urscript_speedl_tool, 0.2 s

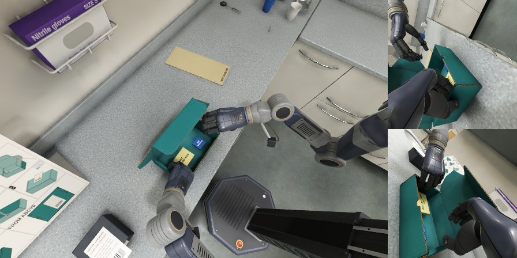R 98 574 251, -51 85 15, -83 -43 -36, 34, tips 15 24 124, 21 72 125, 4 73 125, -12 74 122, -27 76 109. L -24 636 95, -36 88 31, -65 0 -76, 3, tips 15 -37 124, 21 -55 125, 3 -54 124, -13 -54 120, -28 -52 109. Base. Camera 694, 6 91 40, 100 -6 0

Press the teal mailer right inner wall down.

speedl(in_tool([-0.014, -0.022, 0.018, 0.16, -0.02, -0.75]), a=5) # right
rq_move(177) # right
set_thumb([0.003, 0.006, 0.003]) # right
set_index([0.000, -0.006, 0.003]) # right
set_middle([0.000, -0.008, 0.000]) # right
set_ring([0.000, -0.005, 0.000]) # right
set_little([0.000, -0.005, 0.000]) # right
speedl(in_tool([0.000, 0.000, 0.000, 0.00, 0.00, 0.00]), a=5) # left
rq_move(255) # left
set_thumb([0.000, 0.000, 0.000]) # left
set_index([0.000, 0.000, 0.000]) # left
set_middle([0.000, 0.000, 0.000]) # left
set_ring([0.000, 0.000, 0.000]) # left
set_little([0.000, 0.000, 0.000]) # left
set_base([0.000, 0.000, 0.00])
